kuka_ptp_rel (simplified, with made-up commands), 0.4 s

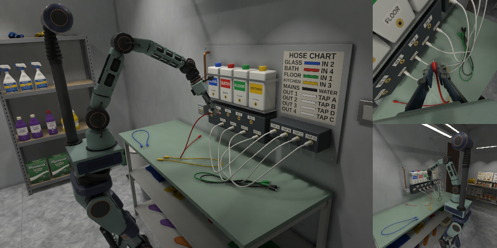R joints 8 22 3 97 -28 41 54, 622 -134 315, 37 -32 -87, -66 -75 -1, 14. Torso joints 399. Base. Camera -203 -1215 700, 48 82 -32, 85 -53 -6

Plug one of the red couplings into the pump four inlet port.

PTP_REL {A1 12.40, A2 4.98, A3 7.60, A4 -8.12, A5 8.60, A6 -1.59, A7 -25.62}
GRIP(7.7)
